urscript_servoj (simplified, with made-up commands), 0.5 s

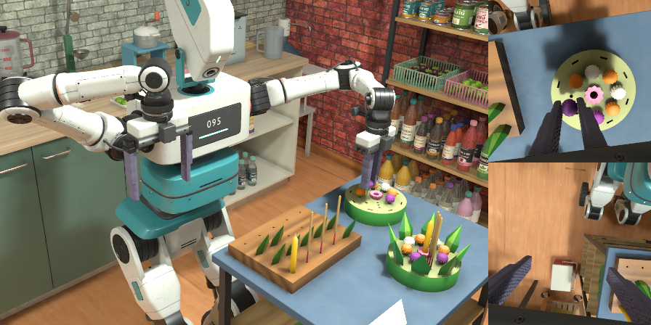R joints -12 124 49 116 -44 100 -131, 303 -277 1107, 0 0 -100, 0 100 0, 128. L joints 113 64 -102 103 -78 96 -139, 437 340 952, 0 0 -100, -5 100 0, 25. Torso joints 293. Base. Camera 1262 -897 1752, -66 60 -46, 66 75 3
right: servoj([-0.2068, 2.1666, 0.8492, 2.0276, -0.7758, 1.7527, -2.2841])
right: rq_move(0)
left: servoj([1.9725, 1.1167, -1.7784, 1.7971, -1.3605, 1.6836, -2.4198])
left: rq_move(204)
set_torso([0.293])
set_base([0.000, 0.000, 0.0000])

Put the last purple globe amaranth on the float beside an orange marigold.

right: servoj([-0.2073, 2.1680, 0.8494, 2.0269, -0.7757, 1.7529, -2.2843])
left: servoj([1.9569, 1.1216, -1.7833, 1.7940, -1.3756, 1.6694, -2.4303])
left: rq_move(205)
set_base([0.000, 0.000, -0.0003])
